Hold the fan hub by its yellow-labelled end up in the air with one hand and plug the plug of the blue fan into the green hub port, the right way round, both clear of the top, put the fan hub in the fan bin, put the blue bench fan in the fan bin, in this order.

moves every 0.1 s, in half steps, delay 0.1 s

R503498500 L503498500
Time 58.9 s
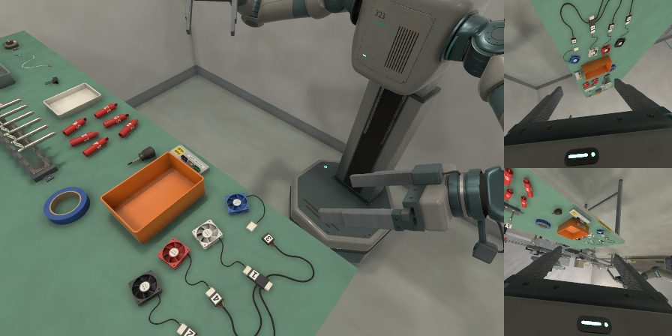C550 R468608480498552415600501499128e504633586 L541612327428558538439474425128e656619324

R503502500 L503502500
R503514500e499514498 L503514500e496516501
R503532500e499532498 L503532500e497534500
R503550500e500550500 L501552502e498552501
R501562502e502560499 L501562502e498560501
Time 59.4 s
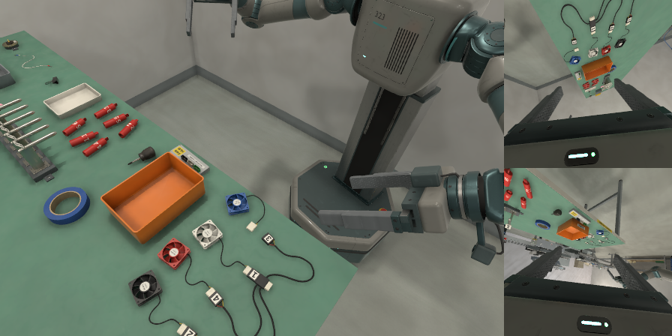C550 R468612480498552415600501499128e505637586 L541616327428558538439474425128e656623324

R501562502e502562499 L501562502e498562501
R501560502e502562499 L503560500e498560501
R504554502e499556498 L503554500e498558501
R503554500e499554498 L503554500e497556500
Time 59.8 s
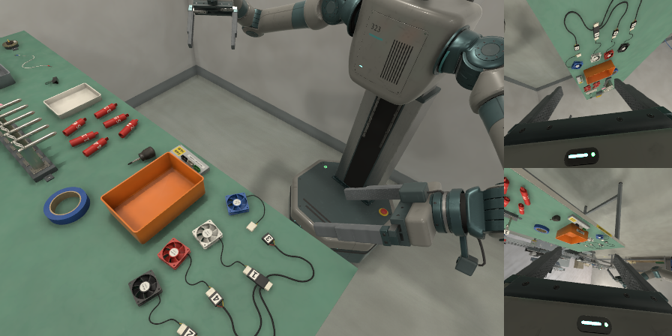C550 R468621480498552415600501499128e505647586 L541625327428558538439474425128e657633324

R503550500e497552500 L503550500e497554500
R503552500e497552500 L503552500e497556500
R503548500e496548501 L503548500e494554499
R503536500e494538502 L503536500e493546497
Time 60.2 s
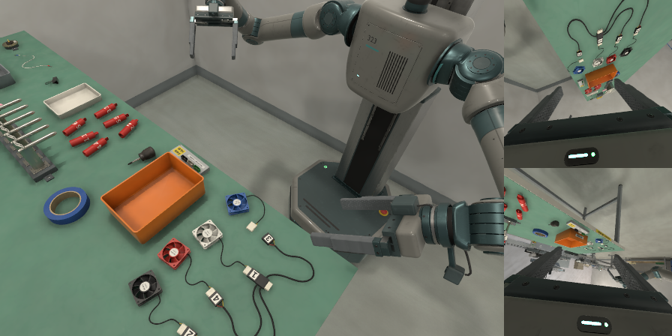C550 R468630480498552415600501499128e505656586 L541634327428558538439474425128e657642324

hold
R501506502 L501506502
hold
hold
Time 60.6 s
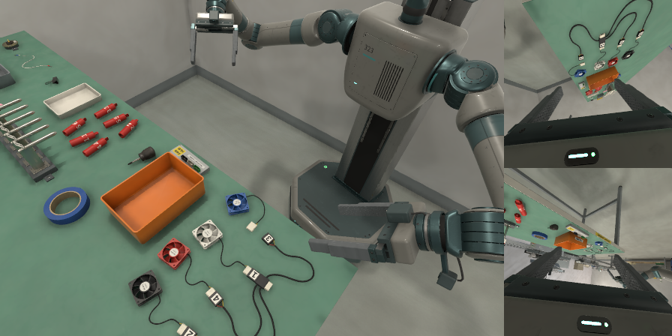C550 R468634480498552415600501499128e504659586 L541638327428558538439474425128e656645324

hold
hold
R499506488504496502497 L495506506494508499495
R494514475511490505493 L488516514488516497487
R487522458517484507500 L476526522481526494500
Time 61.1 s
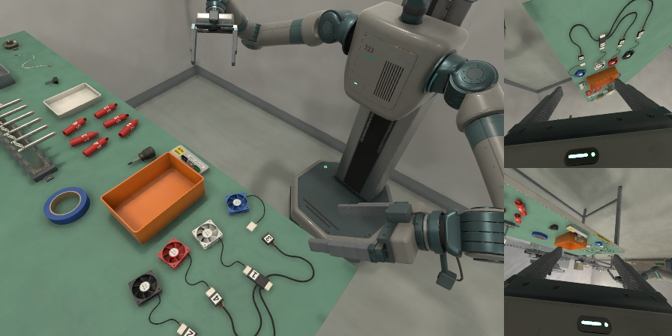C550 R468635479500554416600502501121e503657586 L540639327430560539436473428115e654645324

R481530447521482509495 L471532528476532490492
R479534444523480511500e443444455 L468536531475534489500
R478536442524480512496e437476427 L468536531473536490492
R479534441525480511500e433500400 L468538531473536490500
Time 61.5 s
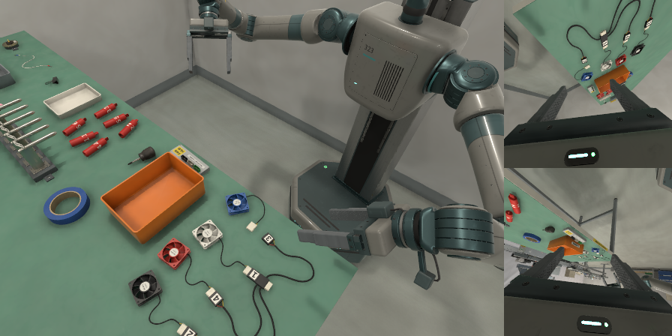C550 R465639471505563423599505511112e495647581 L536644331440568542425469442099e643643324

R479534436527478513496 L467540529472536488492
R479534434527478513500 L467538529472538488500
R477536435527478513495 L465538530472538488492
R477536435527478513500 L465538530470540490500
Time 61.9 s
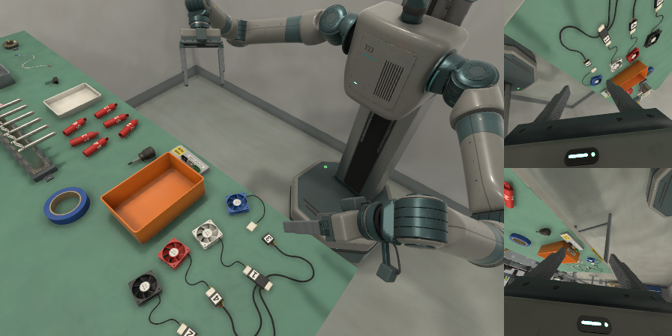C550 R461646461510574434597509525103e484648562 L530650336453577542413466465083e631641325

R476534436527478513496 L465540530470538490492
R476534436527478513500e459480392 L467540529470538490500
R476534436528478512495e462462404 L466538527470538490492
R477534438527478513500e467456410 L466538527470538490500
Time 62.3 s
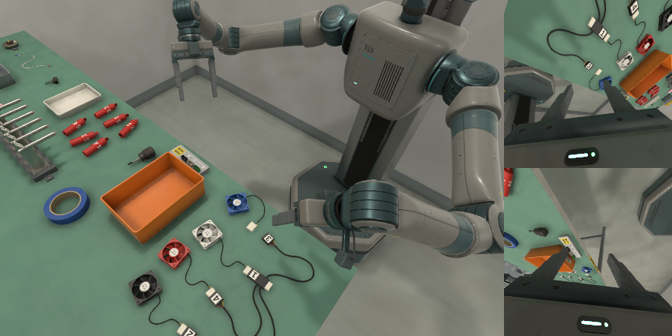C550 R456653449513585449591510540094e477645545 L523658341469588537405469494067e619638328

R477532438527478513496e469446413 L466536527470540490492e429462522
R475534439527478513500e474450410 L466538527472540488500e430456523
R474532437527478513495e477444408 L465536523470540490492
R474532437527478513500e483448401 L465536523470538490500
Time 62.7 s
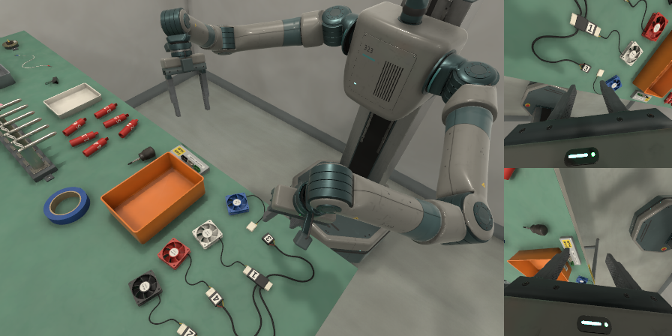C550 R452659438513593465584509553085e473636531 L517664346482594528405476520051e608632332

R474532437527478513496e486442399 L463536524470538490492
R473532438527478513500e493450394 L463536524470538490500
R473532438527478513497e499454390 L463536524470538490494e429470539
R473528443524478512500e503462392 L466532522473536490500e438466537
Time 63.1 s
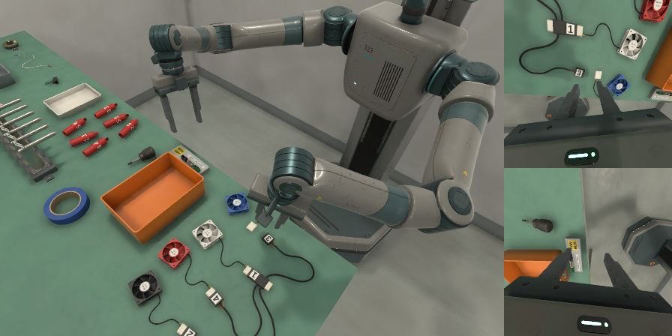C550 R447664428511598481576504565078e471628515 L510671349493599514411488543037e597628338

R477524448521480512500 L470528520476532490500e447474536
R482518459517484510500 L476522515481526494500e455482530
R488514469513490508500 L482516513485520496500e464494526
R493510480509494506500 L489508508489512498500
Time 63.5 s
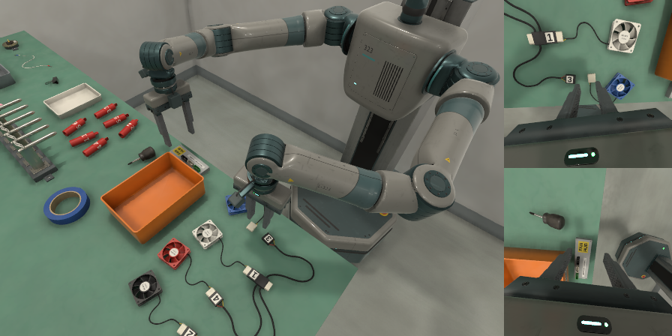C550 R444668421507599492570501572078e473624501 L506675352499600504418497557037e589624342

R496504488 L495504506494508499497
hold
hold
hold
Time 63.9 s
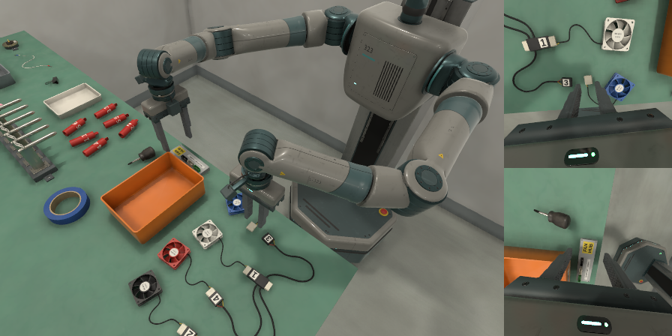C550 R442669419506600495568500573078e473623498 L504676353500600500421500561034e588624343

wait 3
R503498500500498500500
R506496501 L504496502
L506496501
hold
